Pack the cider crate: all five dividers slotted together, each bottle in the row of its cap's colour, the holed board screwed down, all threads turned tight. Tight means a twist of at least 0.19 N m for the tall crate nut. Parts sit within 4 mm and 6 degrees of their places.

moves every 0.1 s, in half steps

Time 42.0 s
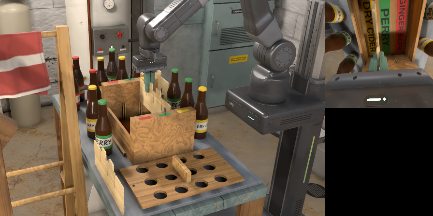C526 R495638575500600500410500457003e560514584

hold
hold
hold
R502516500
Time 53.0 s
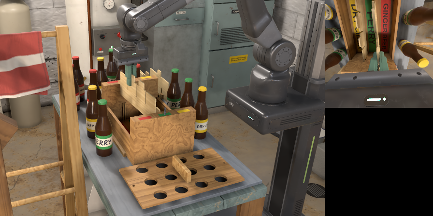C526 R480630567500600500412500452003e555517581

R507540505500516500500
R506532503500508500500
R504524501
R504518501
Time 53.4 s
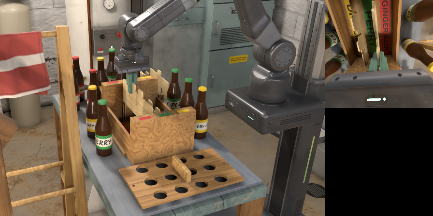C526 R481637568501600500410501457003e552519580

R500510500
R498502498
R496500498
R498500498500502502500
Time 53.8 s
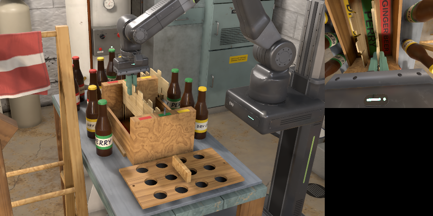C526 R480638567502600500410502457003e550520579

R500502500
R504504501
R504504501
hold
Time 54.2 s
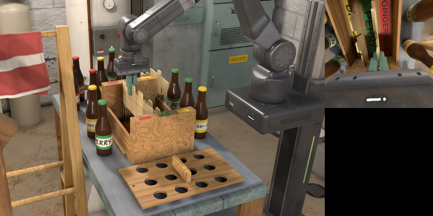C526 R480638568501600499410500457003e550520580

hold
R502498500
R502494500
R500494500
R498496500
R496498499
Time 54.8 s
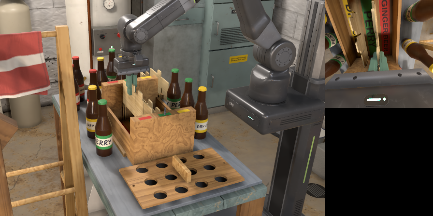C526 R480638568501600500409500458003e550520579

R496498499
R500498500
R504498502
R506498503
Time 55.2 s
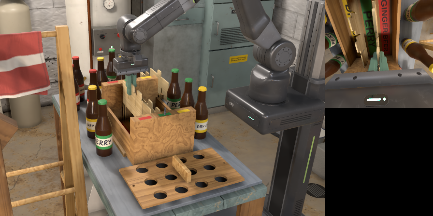C526 R480638567501600500409501458003e550520579

R508498503
R510498503
R508500503
hold
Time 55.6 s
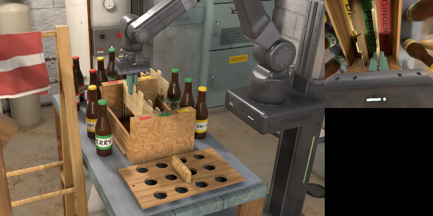C526 R481638568499600499409499458003e551519580

R502500500
R500500500
R498502500
hold
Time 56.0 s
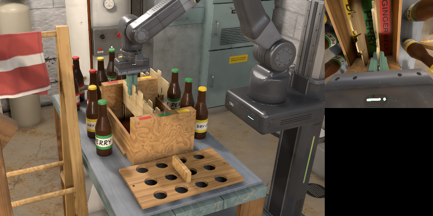C526 R481638568500600500409500458003e551520579

R502502500
hold
hold
hold
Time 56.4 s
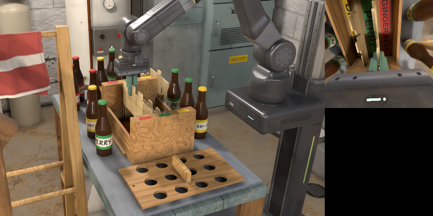C526 R481639568500600500409500458003e550520579

R502516500
R502534500
R500546500
R502546500
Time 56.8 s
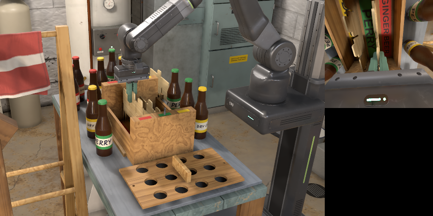C526 R480645568500600500409500458003e547523578

R502548500
R502546500
R502536500
R504526501
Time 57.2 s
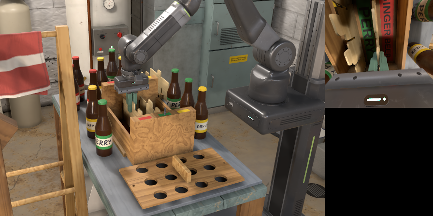C526 R480655568500600500409500458003e542527576

R502512500
hold
hold
R502502502500500500516
hold
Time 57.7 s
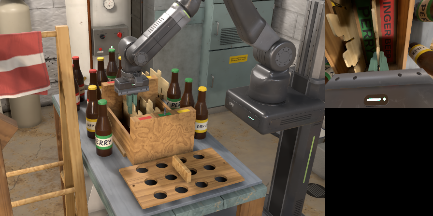C526 R480656568500600500409500458003e541528575

hold
R502500500
R502494500
R502472500
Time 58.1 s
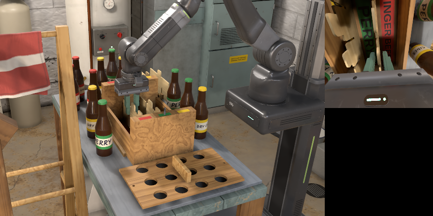C526 R481656568500600500409500458019e541528576

R502448502500500500496
R503420506
R504404515
R507404537
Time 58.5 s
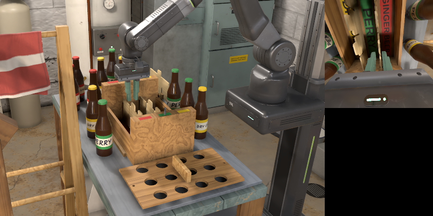C526 R481641569500600500409500458015e549521580

R513418560
R518440581
R520458595
R519472603
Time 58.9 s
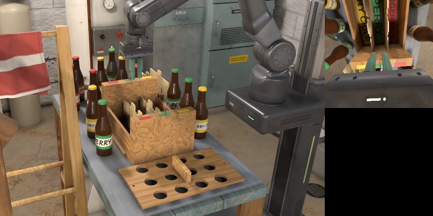C526 R484628585500600500409500458015e558513589

R521480603
R521484603
R523488606
R523494606
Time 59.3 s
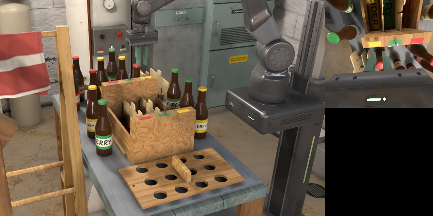C526 R487624605500600499409500458015e562510599

R521502605
R521512603
R521524601
R520538597
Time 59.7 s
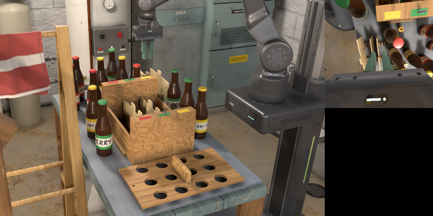C526 R492627630500600499409500458015e561511608

R518548593
R517552587
R518552581
R516540565
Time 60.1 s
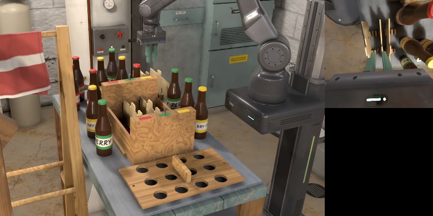C526 R495638649501600499409500458015e554515618

R511526544
R505512521
hold
hold
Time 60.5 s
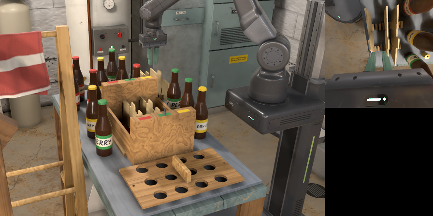C526 R497642655500600500409500457015e552517621

hold
hold
R524510505
R543524511
R537544511
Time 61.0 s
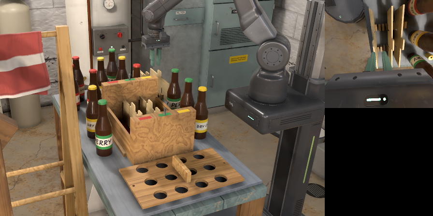C526 R501644657500600500409500458015e553517622

R520558503
R506556499
R502540498
R502520498
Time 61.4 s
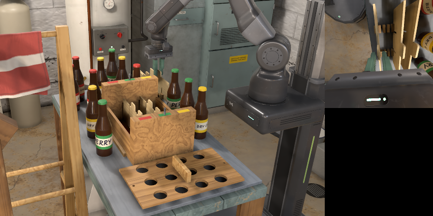C526 R503655657501600500409500458015e547522625

hold
hold
R502498500500500502485
hold
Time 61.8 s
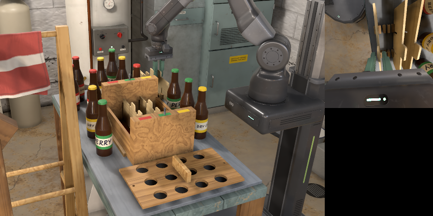C526 R503656657500600500409500458015e546522625

hold
hold
hold
hold
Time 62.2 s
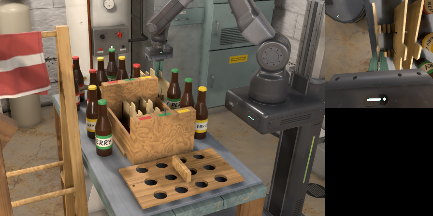C526 R503656657500600500409500458003e546522625

R502494498
R502478498
R502458498
R501432494500502500500
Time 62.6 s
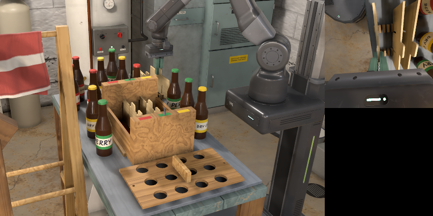C526 R503652657500600500409500458003e549520624

R499412490500504500500
R499400480500510500500
R498398467500518500500
R494400455500524500500
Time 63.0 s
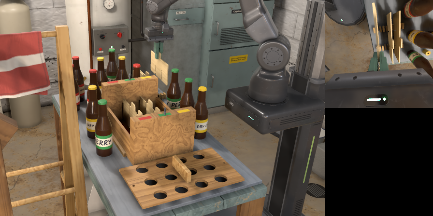C526 R502632653499600500406500465003e562511618

R493404447500530498500
R491414440498534498500
R490426436498536500500
R490448434500536500500
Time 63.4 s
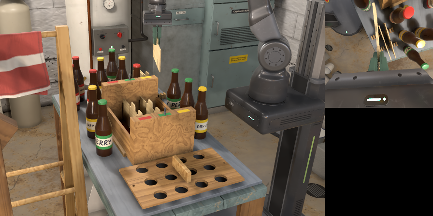C526 R500614641500600500401500488003e573506611

R488470432500536500500
R488488432500536500500
R488496432498538500500
R490500432498538500500
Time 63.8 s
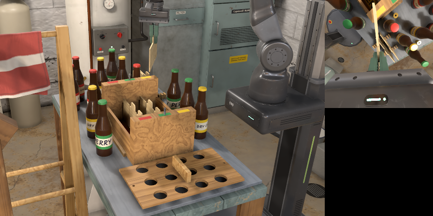C526 R498610629500600500401500512003e575505606

R490500432500538500500
R490500432500538502500
R490500432500538502500
R490500432498536500500
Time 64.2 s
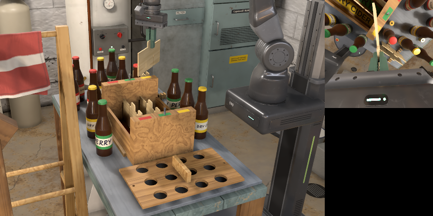C526 R495610612500600500410500543003e575505601

R490500432498536500500
R490500434500538500500
R490500434500538500500
R490502432498538500500
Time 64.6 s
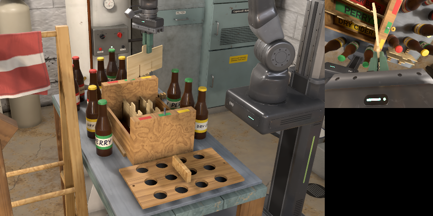C526 R492610598500600500425500566003e573506597

R490504432498538500500
R490510434500538500500
R490520436500536502500
R491546442500532502500
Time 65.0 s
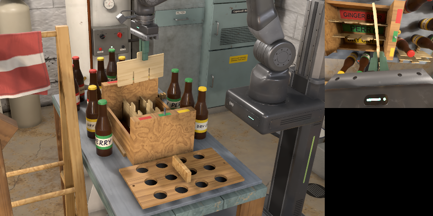C526 R490613584500600500446500584003e569508591

R494568453500526500500
R498568471498516500500
R499552490
R502526498
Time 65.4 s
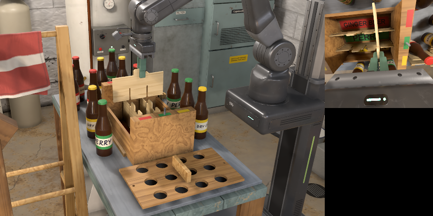C526 R488627577500600500457500590003e562512587

hold
R502498500
hold
R502502502
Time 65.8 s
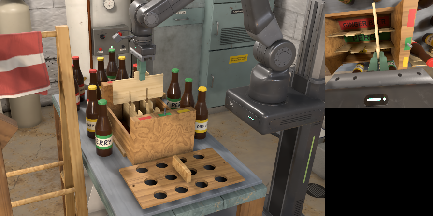C526 R488628577500600499457500590003e561512586

R502520502
R504538502
R502548500
R502552500
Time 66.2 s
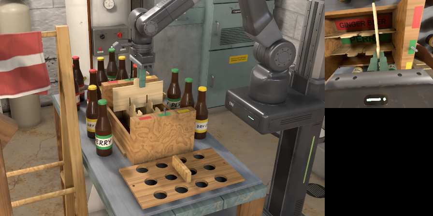C526 R488635577500600500457500590003e557514585

R504554501
R502552500
R502552500
R502552500
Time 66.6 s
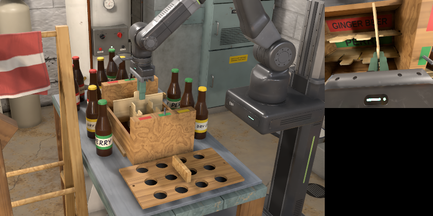C526 R488648577500600500457500590003e551519583

R502544500
R502532500
R502516500
R502504500
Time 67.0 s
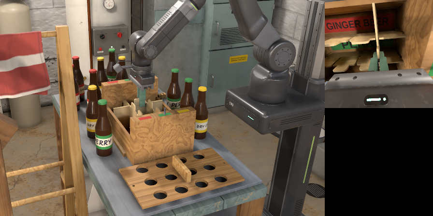C526 R489654577500600500457500590003e546523581

hold
hold
R502500500500500500513
hold
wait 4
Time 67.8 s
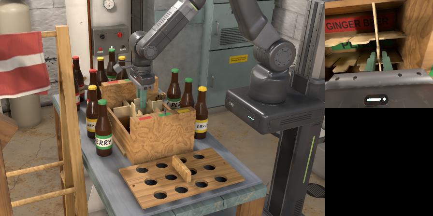C526 R489654577500600500457500590016e546523581

R502484500
R502458500
R501428506500498502500
R500404514500492500500
